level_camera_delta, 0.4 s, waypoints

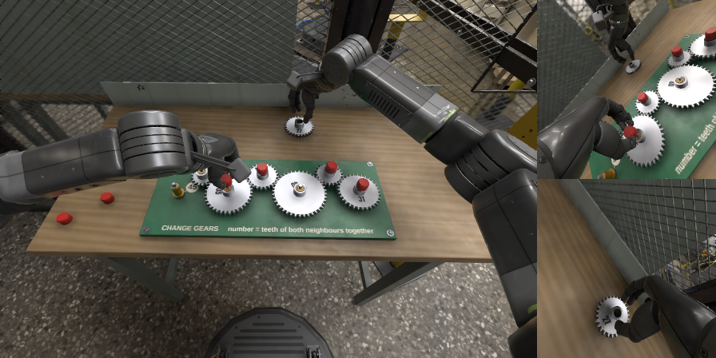R 90 439 540, 0 100 0, -43 0 90, 36, tips 15 22 124, 24 72 125, 6 72 125, -10 40 66, -21 39 60. L -90 409 298, 0 100 1, -33 0 -94, 16, tips 15 -31 124, 24 -61 125, 6 -62 125, -10 -42 56, -22 -42 51. Base. Head 0 50. Camera 481, 0 81 59, 100 0 0

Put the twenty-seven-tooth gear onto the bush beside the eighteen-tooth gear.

R501503500501500500500t500500500i500500500r500500499l500500500 L500501500500500500485t502476491i498511496m500512495r500500500l500500500 B500500500
